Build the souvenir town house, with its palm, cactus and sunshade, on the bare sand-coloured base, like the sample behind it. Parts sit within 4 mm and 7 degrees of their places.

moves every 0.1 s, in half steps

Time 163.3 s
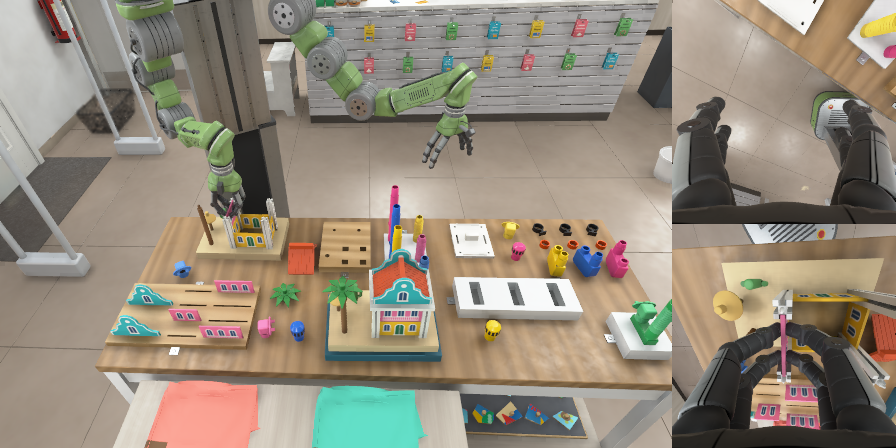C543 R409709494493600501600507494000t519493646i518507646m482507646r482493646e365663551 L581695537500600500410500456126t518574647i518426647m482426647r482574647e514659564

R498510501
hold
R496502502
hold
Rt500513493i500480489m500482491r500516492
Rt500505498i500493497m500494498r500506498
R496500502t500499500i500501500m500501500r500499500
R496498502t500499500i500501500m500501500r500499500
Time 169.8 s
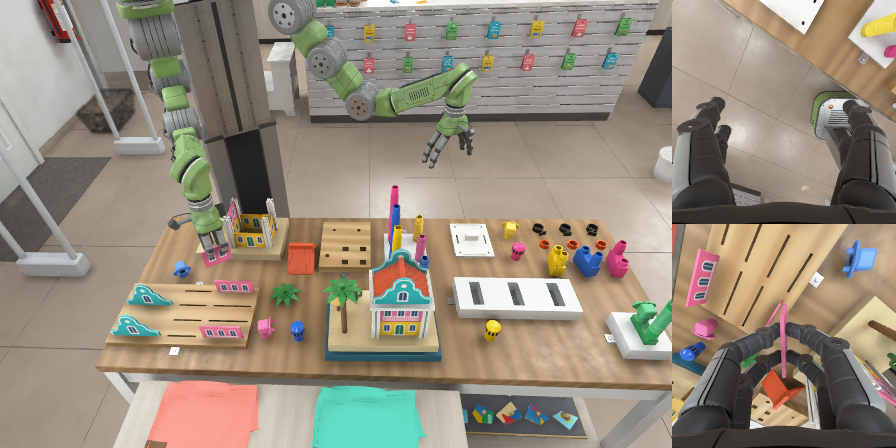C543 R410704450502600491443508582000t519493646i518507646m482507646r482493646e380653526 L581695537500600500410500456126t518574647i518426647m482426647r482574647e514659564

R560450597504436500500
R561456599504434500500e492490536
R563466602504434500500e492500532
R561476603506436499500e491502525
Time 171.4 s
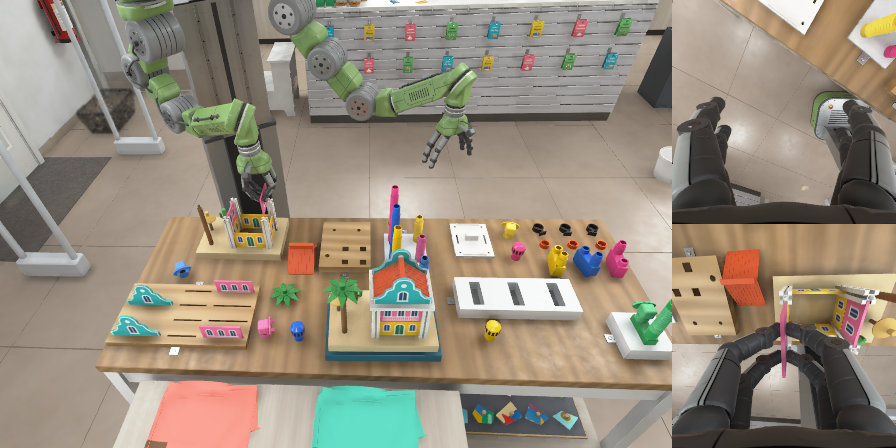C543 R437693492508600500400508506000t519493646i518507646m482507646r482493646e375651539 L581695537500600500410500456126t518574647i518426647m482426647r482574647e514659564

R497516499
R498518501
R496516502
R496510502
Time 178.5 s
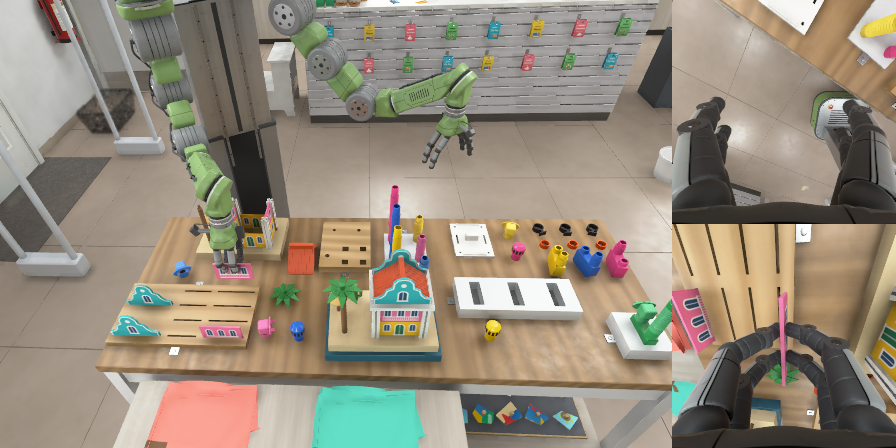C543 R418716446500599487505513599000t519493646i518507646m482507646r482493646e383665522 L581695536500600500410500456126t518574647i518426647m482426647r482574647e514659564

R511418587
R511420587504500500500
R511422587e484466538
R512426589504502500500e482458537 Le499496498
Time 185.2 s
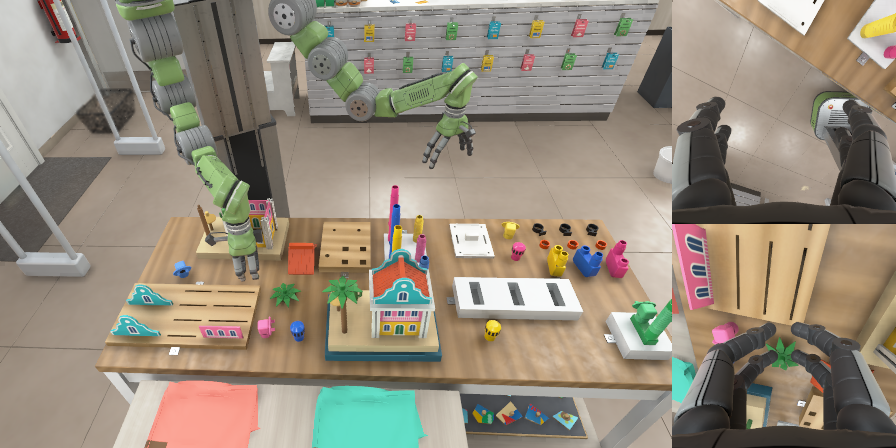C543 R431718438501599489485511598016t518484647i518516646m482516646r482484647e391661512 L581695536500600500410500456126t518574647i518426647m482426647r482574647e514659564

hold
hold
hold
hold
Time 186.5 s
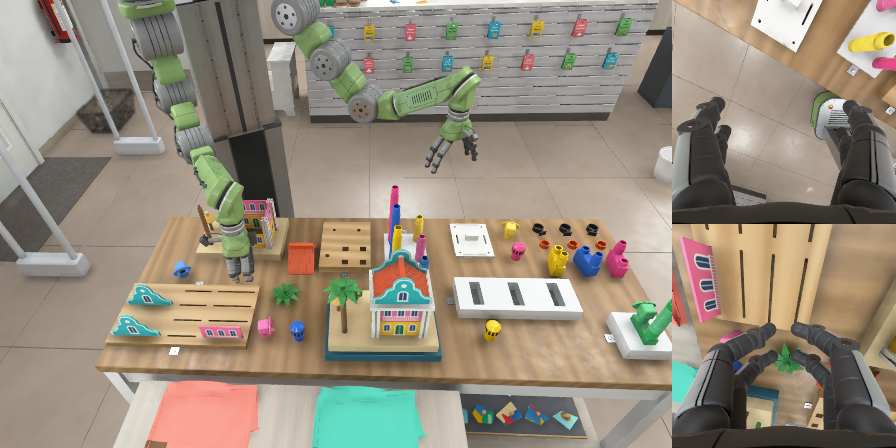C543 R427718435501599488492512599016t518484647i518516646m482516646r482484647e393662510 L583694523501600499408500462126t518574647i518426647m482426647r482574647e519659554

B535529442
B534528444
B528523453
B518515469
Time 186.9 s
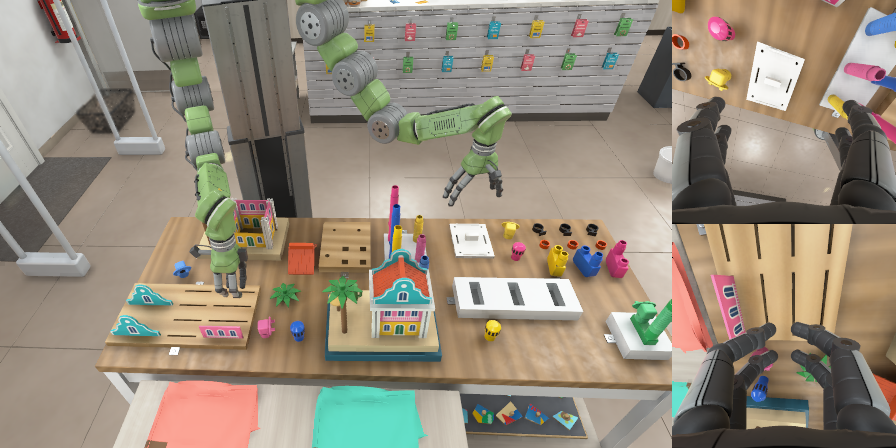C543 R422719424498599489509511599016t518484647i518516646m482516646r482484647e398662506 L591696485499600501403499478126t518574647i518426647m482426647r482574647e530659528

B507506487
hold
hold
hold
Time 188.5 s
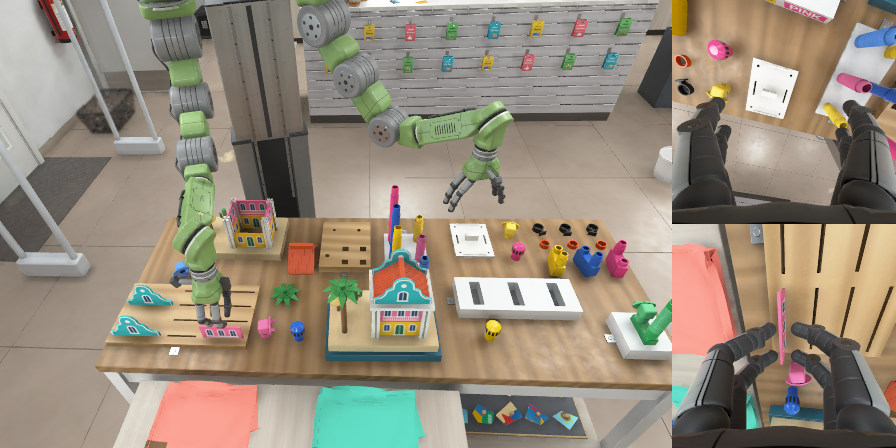C543 R416722404500599489505511599016t518484647i518516646m482516646r482484647e400654487 L589695480500600500402500480126t518574647i518426647m482426647r482574647e531659524

hold
hold
hold
L497498499
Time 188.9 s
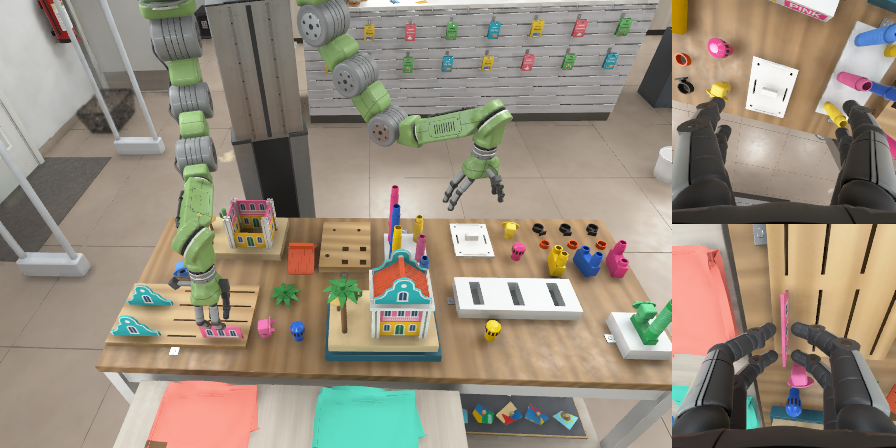C543 R415723403500599487504513599016t518484647i518516646m482516646r482484647e400654486 L589695481500600500402500480126t518574647i518426647m482426647r482574647e531659525

R499502498
hold
R497506499
R499520498501500502500
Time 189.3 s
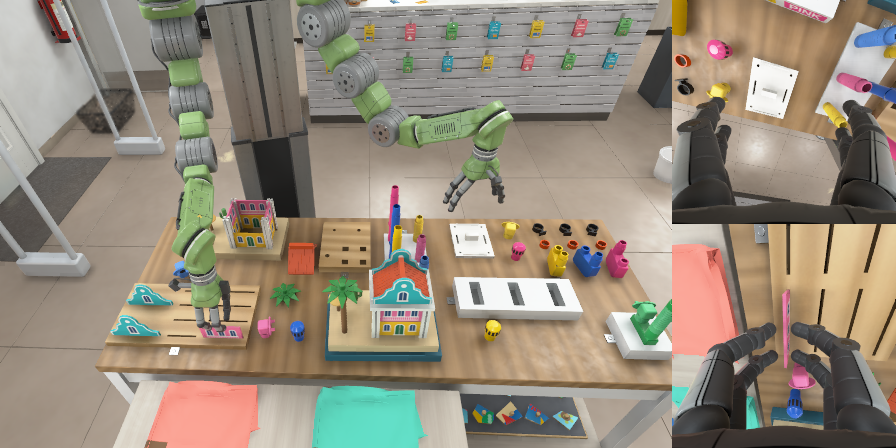C543 R415724402500599487504513599016t518484647i518516646m482516646r482484647e400654486 L589695481500600500402500480126t518574647i518426647m482426647r482574647e531659524

R499530498
R499534498
R498526501
R498512501
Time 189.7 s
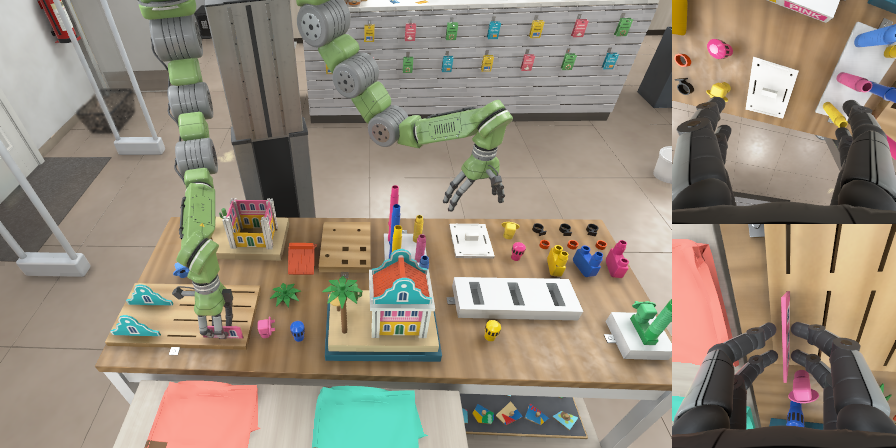C543 R415731401499599488504512599016t518484647i518516646m482516646r482484647e400654484 L589695481500600500402500480126t518574647i518426647m482426647r482574647e531659525

hold
hold
hold
R497498504
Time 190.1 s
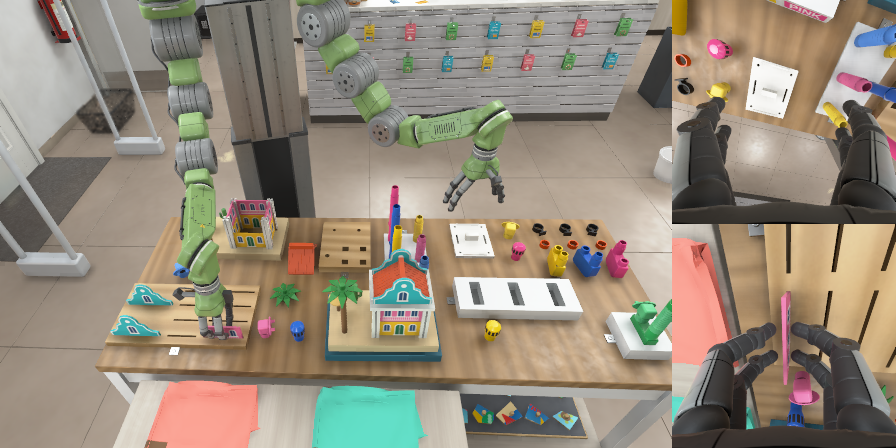C543 R415731401499599488504512599016t518484647i518516646m482516646r482484647e400654484 L589695481500600500402500480126t518574647i518426647m482426647r482574647e531659525

Rt500503500i500498500m500498500r500503500
R498502501t500505500i500496500m500496500r500505500
Rt500505500m500496500
R496502502t500505500i500496500m500496500r500505500
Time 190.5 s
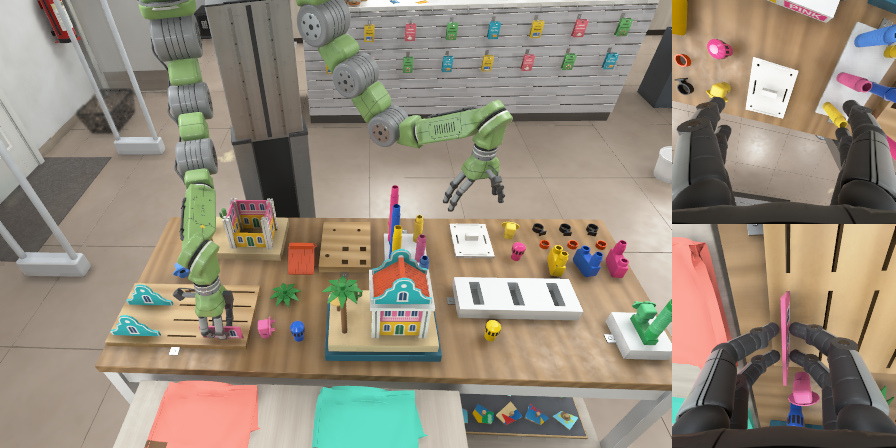C543 R415732401499599488504512599009t518488647i518513646m482513646r482488647e400654484 L589695481500600500402500480126t518574647i518426647m482426647r482574647e531659524

Rt500505500i500496500m500496500r500505500
Rt500505500i500496500m500496500r500505500
Rt500505500i500495500m500495500r500505500
R499498503t500501500i500499500m500499500r500502500
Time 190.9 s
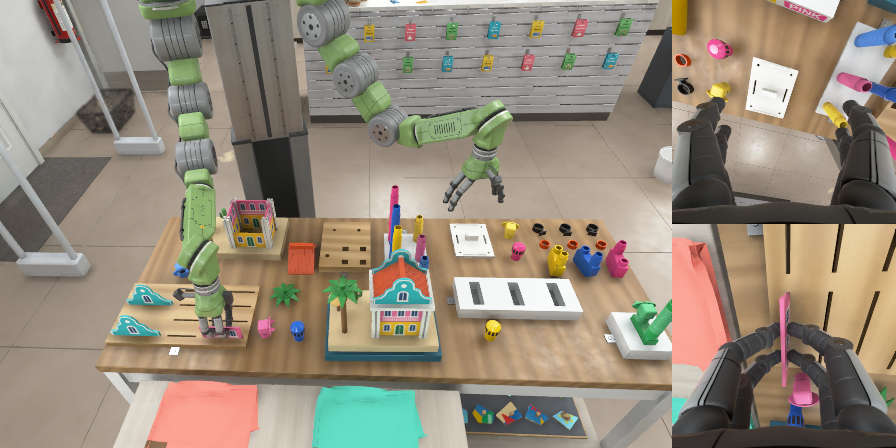C543 R415732401499599488504512599002t519493647i518510647m482510647r482492647e400654484 L589695481500600500402500480126t518574647i518426647m482426647r482574647e531659525

Rt500506497i500490496m500491496r500509496
Rt500513493i500481490m500482490r500518490
Rt500517490i500475486m500476486r500524485
R498492501r500523487
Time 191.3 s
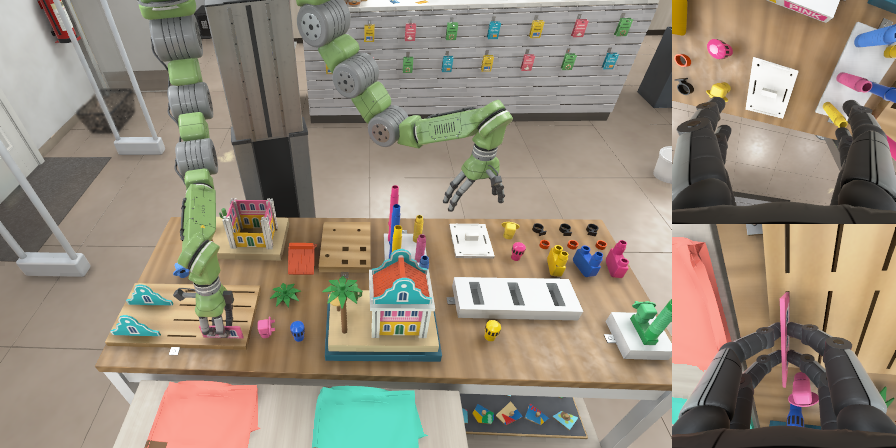C543 R415732402499599488504512599000t519494646i518509646m482508646r482494646e400654484 L589695481500600500402500480126t518574647i518426647m482426647r482574647e531659524

R496484502i500477487m500478488
R496472502
R498462501
R501452522
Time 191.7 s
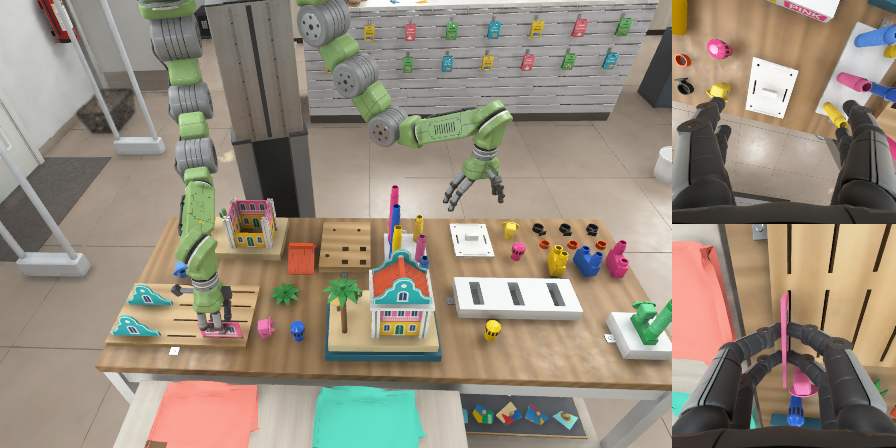C543 R415726401499599488504512599000t519495646i518509646m482508646r482494646e400654484 L589695481500600500402500480126t518574647i518426647m482426647r482574647e531659525

R503448560502500499500
R505444588
R507444604503502501500
R507448608
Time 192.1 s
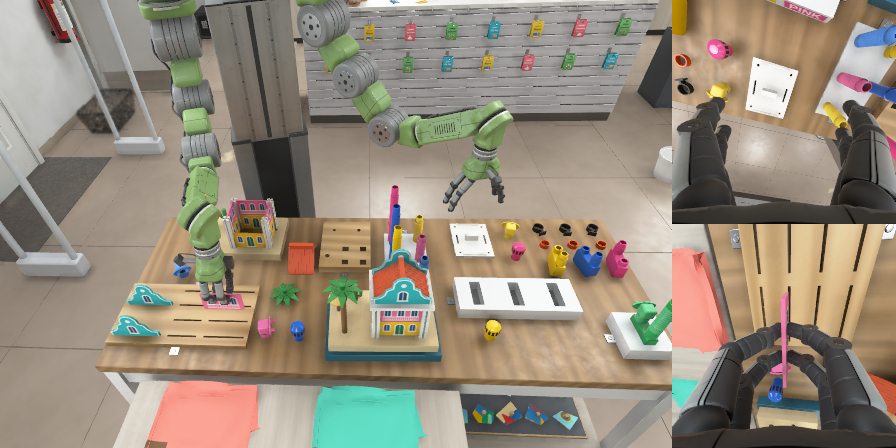C543 R417716415499599488505512599000t519495646i518509646m482508646r482494646e399659501 L589695481500600500402500480126t518574647i518426647m482426647r482574647e531659525

R507450604504500500500
R506452602
R507450601505500502500
R508452603507500501500
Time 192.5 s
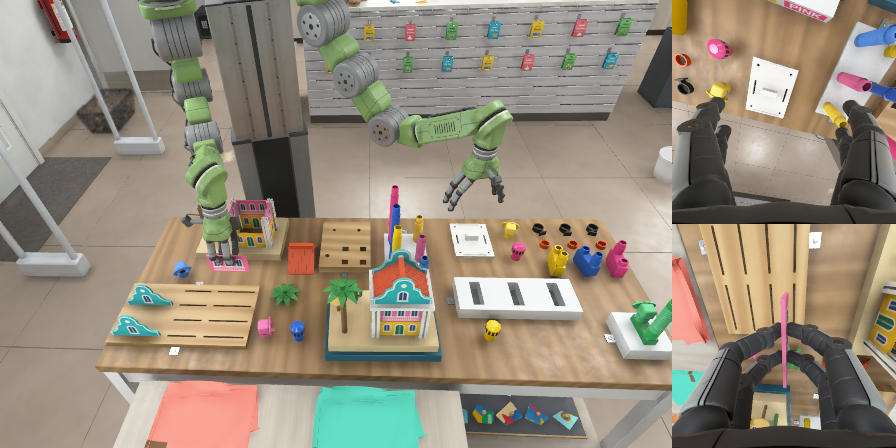C543 R419703440499599489505511599000t519495646i518509646m482508646r482494646e396660518 L589695481500600500402500480126t518574647i518426647m482426647r482574647e531659524

R507454604
R507460608504502500500
R507470613504502500500
R506480611
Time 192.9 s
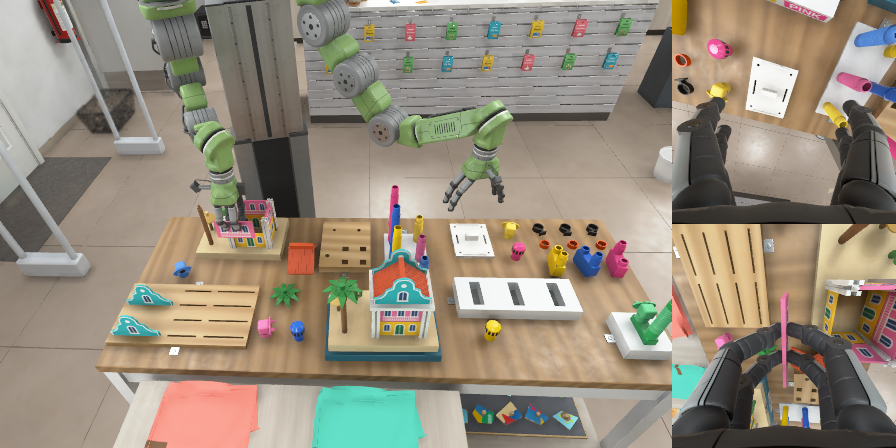C543 R421694463499600491506509599000t519495646i518509646m482508646r482494646e390658535 L589695481500600500402500480126t518574647i518426647m482426647r482574647e531659524

R506484606505500502500
R504492582
R502502549504500500500
R499506523
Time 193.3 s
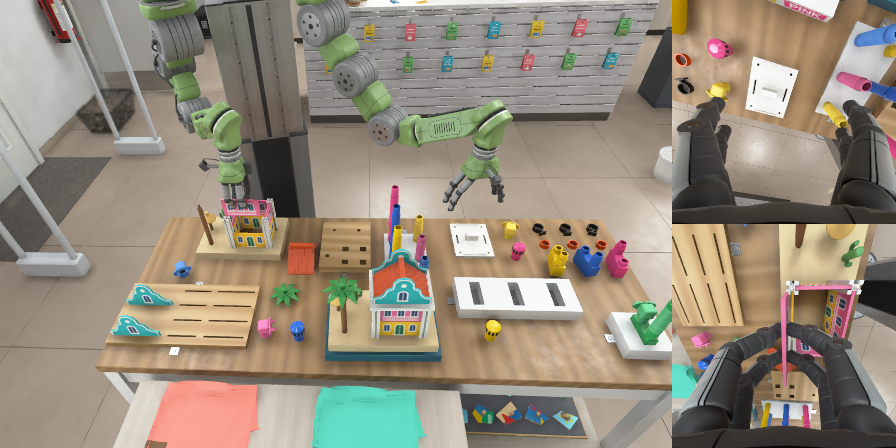C543 R422692481499600492506508600000t519495646i518509646m482508646r482494646e384656546 L589695481500600500402500480126t518574647i518426647m482426647r482574647e531659524

hold
R499502503
hold
hold
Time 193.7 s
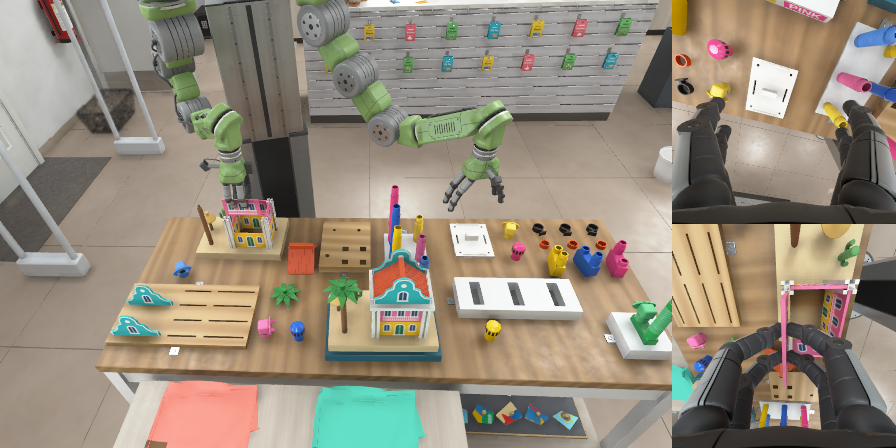C543 R423693482499600493506507600000t519495646i518509646m482508646r482494646e383656547 L589695481500600500402500480126t518574647i518426647m482426647r482574647e531659524

hold
R497500504
R497504504497500499500
R497510504
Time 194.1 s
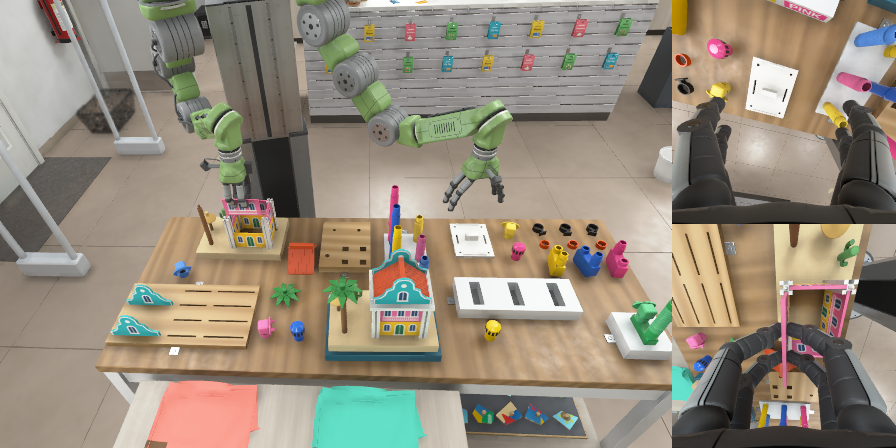C543 R423693482499600493506507600000t519495646i518509646m482508646r482494646e383657547 L589695481500600500402500480126t518574647i518426647m482426647r482574647e531659524

R497514504
R496516502
R496516502
R498510501
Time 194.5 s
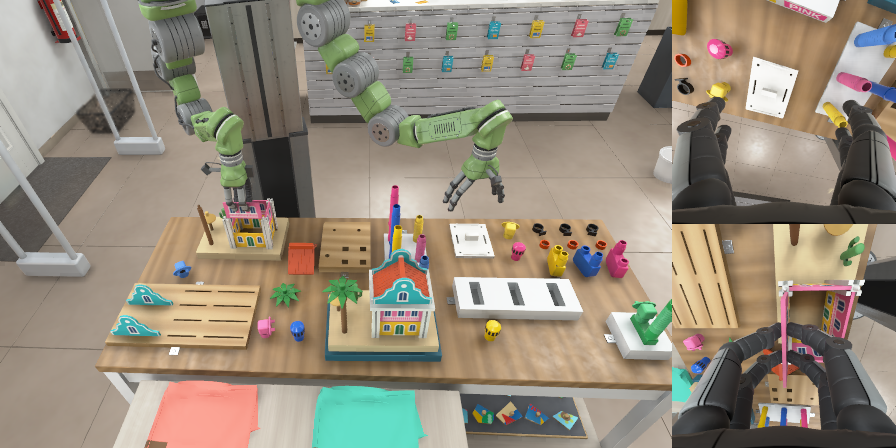C543 R422697482499600492506508600000t519495646i518509646m482508646r482494646e382659548 L589695481500600500402500480126t518574647i518426647m482426647r482574647e531659524

hold
hold
hold
hold
R496524502
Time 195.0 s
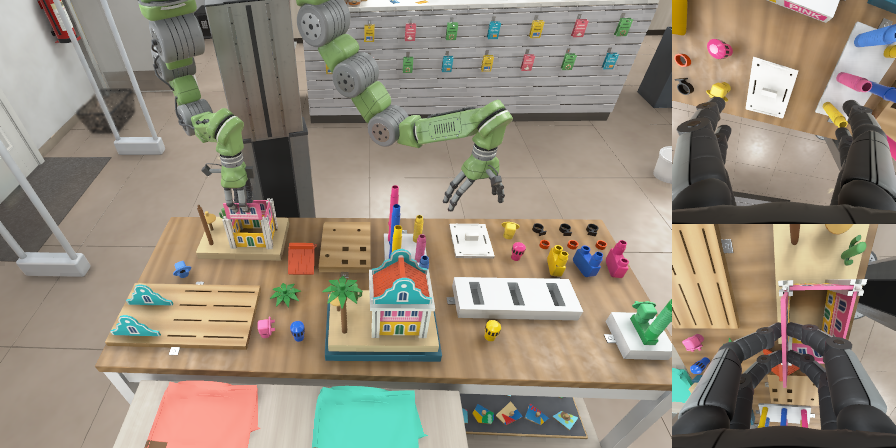C543 R423697482499600492506508600000t519495646i518509646m482508646r482494646e383659548 L589695481500600500402500480126t518574647i518426647m482426647r482574647e531659524

R496546502
R498550501
R498544501
R499534503
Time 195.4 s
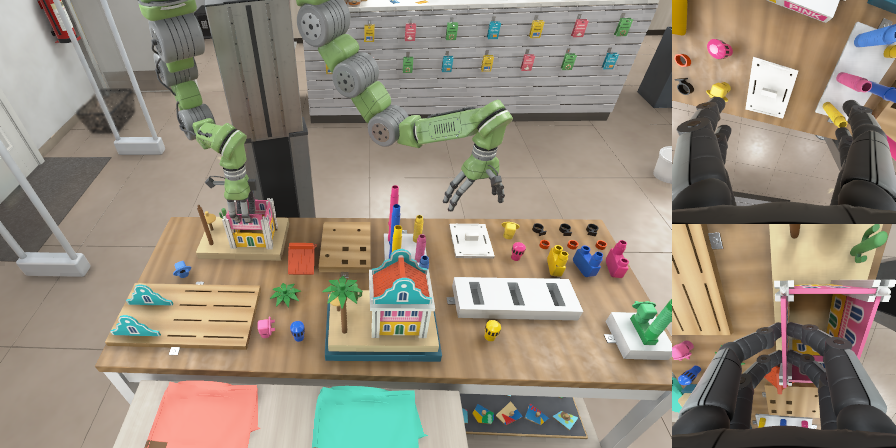C543 R422708482499600493506508600000t519495646i518509646m482508646r482494646e382664549 L589695481500600500402500480126t518574647i518426647m482426647r482574647e531659524

R499522503
R497510504
R496502502
hold
hold
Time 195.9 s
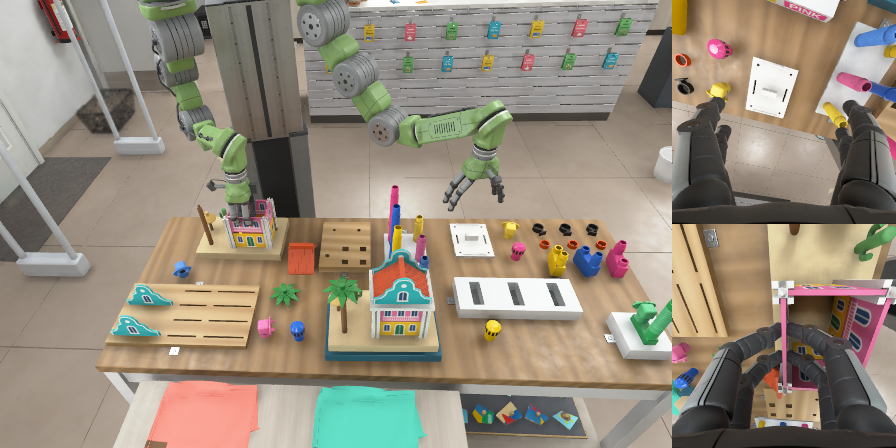C543 R423711482499600492506508600000t519495646i518509646m482508646r482494646e381665550 L589695481500600500402500480126t518574647i518426647m482426647r482574647e531659524

R498498501t500511494i500482491m500483492r500517491
Rt500504499i500494498m500494498r500506498
R498496501t500499500i500501500m500501500r500499500
Rt500499500i500501500m500501500r500499500
Rt500499499i500502499m500502499r500498499
Rt500498499i500502499m500502499r500498499
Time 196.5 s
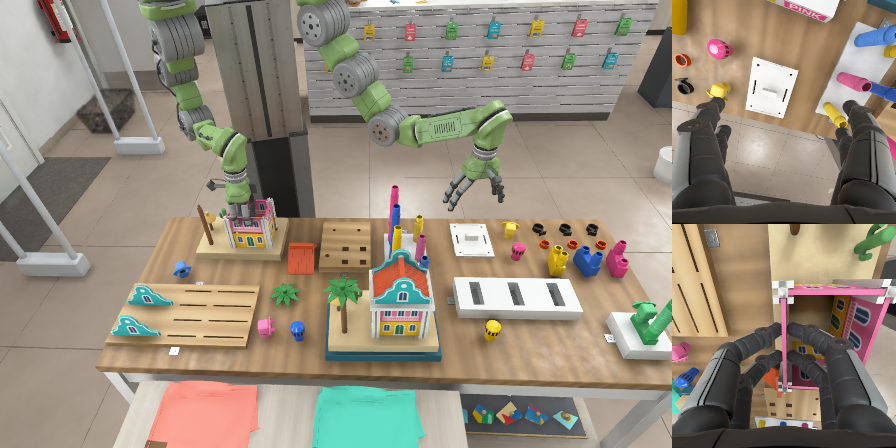C543 R423710482499600492506508600003t518492646i518511646m482511646r482492646e381665550 L589695481500600500402500480126t518574647i518426647m482426647r482574647e531659524

R496498502t500493500i500506500m500506500r500494500
Rt500493501m500506501r500493501
Ri500504501m500504501
Rt500497500i500501500
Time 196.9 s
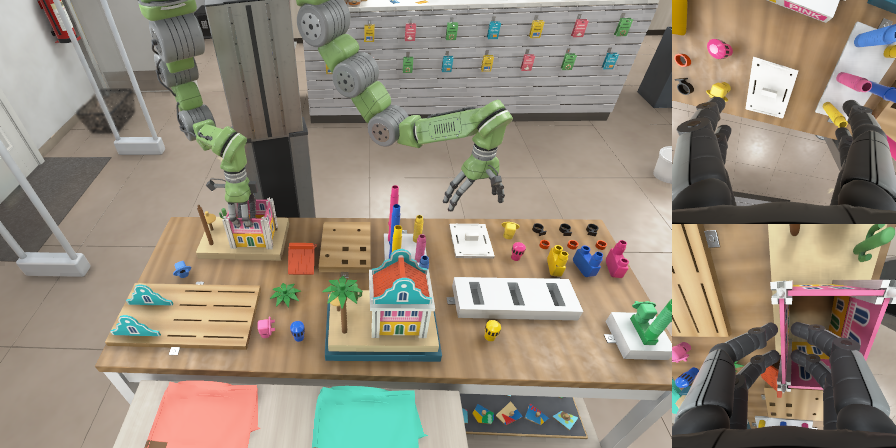C543 R422710482499600492506508600014t518486647i518516646m482516646r482486646e381665550 L589695481500600500402500480126t518574647i518426647m482426647r482574647e531659524

R498494501 L501508506500520500500t500494500i500506500m500506500r500494500
R498482501r500499500 L507528512500554500500t500489500i500511500m500511500r500489500
R499466503 L511548517500580500500t500488500i500512500m500512500r500488500
R497454504 L516564521500592500500t500491500i500511500m500511500r500489500
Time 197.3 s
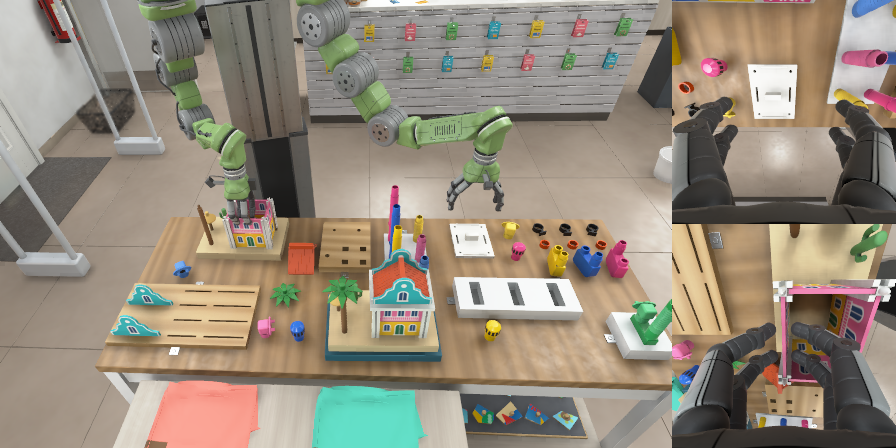C543 R423706482499600492506508600016t518484646i518516646m482516646r482484647e382663549 L591701483500600500401499516112t518564647i518436647m482436647r482564647e531660526

R493462479502500499500 L520570523499594498500t500493500i500511500m500511500r500489500
R484484433506500499500 L520574523497594499500t500495500i500511500m500511500r500489500
R469504403509500500500 L515570519499594498500t500495500i500511500m500511500r500489500
R455518393511500499500 L511556512499594498500t500494500i500511500m500511500r500489500
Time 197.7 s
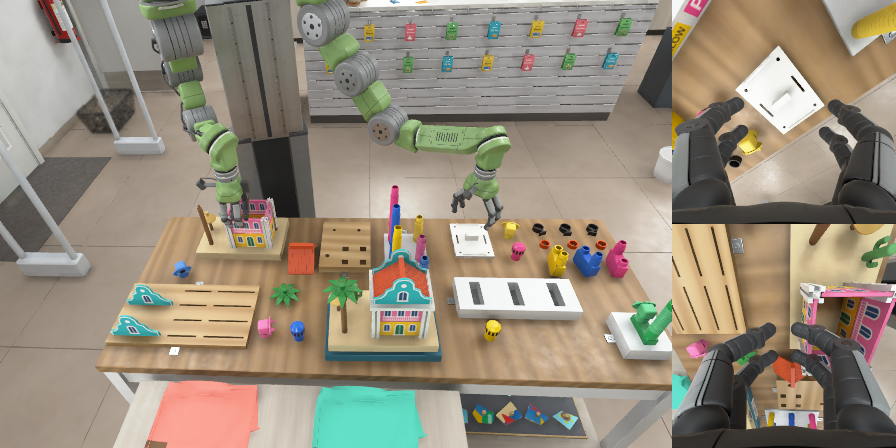C543 R419702470500600496506504600016t518484646i518516646m482516646r482484647e389661539 L595718488500600500437500577092t518556647i518449647m482449647r482551647e531661529

R434524404508500498500 L505546509499592498500t500493500i500511500m500511500r500489500
R410520424 L503542510499590498500t500492500i500511500m500511500r500489500
R391516455e494494476 L501534511499572498500t500491500i500512500m500512500r500488500
R381510483498500501500 L499520507499544498500t500491500i500512500m500512500r500488500
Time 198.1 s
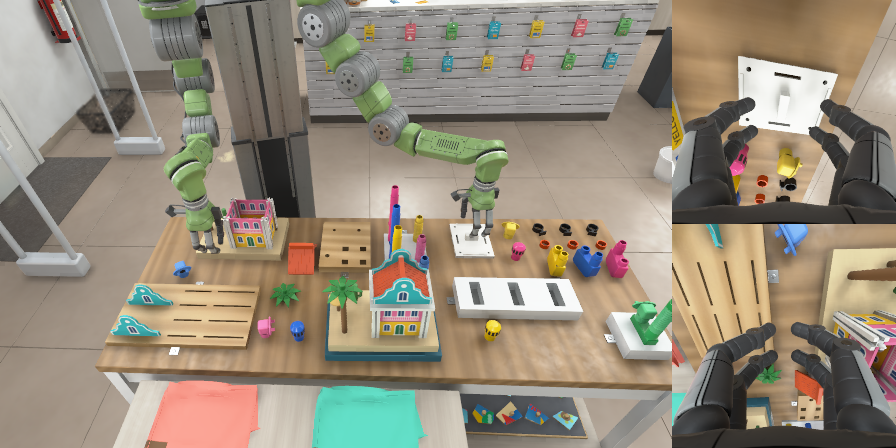C543 R402707453501600501506499600016t518484646i518516646m482516646r482484647e391660527 L597728489500600500496500600070t518547647i518461647m482461647r482539647e531661530

R377506501 L498510505499520498500t500491500i500512500m500512500r500488500
R377504513 Lt500491500i500512500m500512500r500488500
R380502518 L498500501t500488500i500506500m500506500r500494500
R380500522 Lt500488500i500506500m500506500r500494500
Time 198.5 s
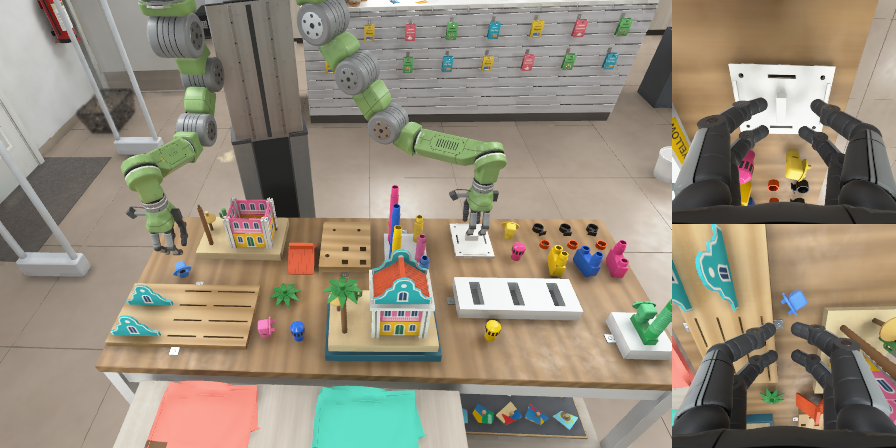C543 R378707454502600500506499600016t518484646i518516646m482516646r482484647e388659528 L597729489500600499505501600048t518537647i518474647m482474647r482526647e531660530

R382500526 Lt500487500
R387500528 Lt500497499i500508498m500508498r500492498
R409500525499500503500 Lt500490496i500518494m500518494r500482494
R443498517 Lt500497499i500502499m500502499r500498499
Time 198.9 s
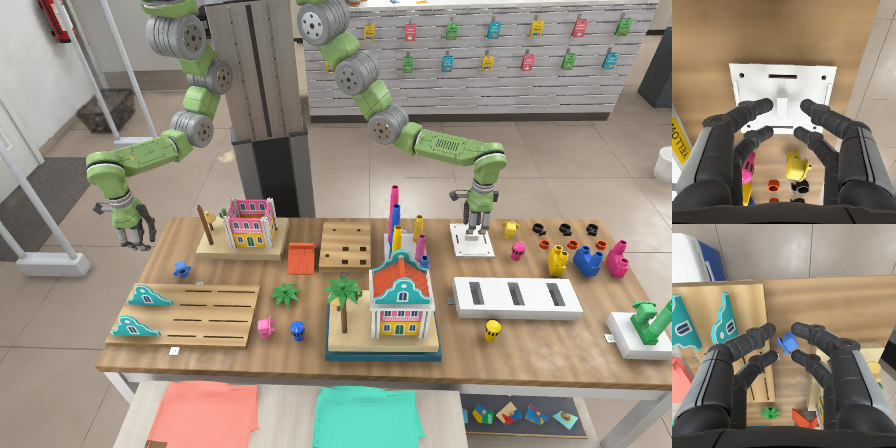C543 R352707459501600500506500600016t518484646i518516646m482516646r482484647e384658528 L597729489500600499505500600026t518525646i518483645m482483645r482517645e531660530

R472500511 Lt500490498i500508498m500508498r500492498
Lt500501502i500490503m500490503r500510503
hold
hold
